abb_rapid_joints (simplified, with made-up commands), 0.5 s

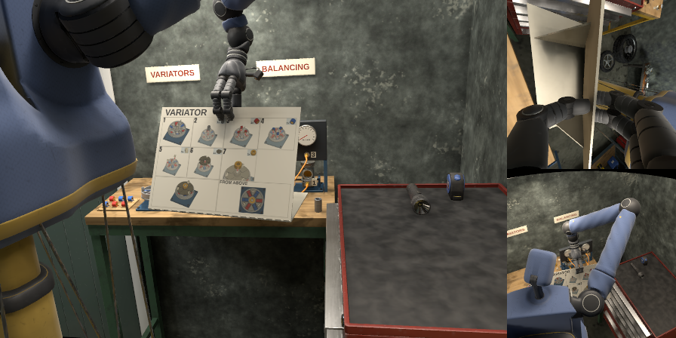R joints 124 32 -131 123 -70 46 -21, 490 -209 340, -57 -9 -82, -81 -13 57, 0, tips 0 -12 158, 15 9 160, -15 8 160. Torso joints 864. Base. Camera -551 -871 579, 83 47 -30, 47 -88 -7
MoveAbsJ [123.9,32.1,-130.6,122.9,-69.7,46.2,-20.8], v10, fine, tool0;
g_MoveTo 0.0;
Set_thumb [0.0,-11.8,158.3];
Set_index [15.2,8.6,159.9];
Set_middle [-15.2,8.4,160.0];
Set_torso [863.8];
Set_base [0.0,0.0,0.0];

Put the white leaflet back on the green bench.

MoveAbsJ [113.6,30.7,-129.0,115.9,-69.1,41.9,-18.5], v200, fine, tool0;
Set_thumb [0.0,-1.5,151.4];
Set_index [15.2,-0.3,154.1];
Set_middle [-15.2,-1.5,153.3];
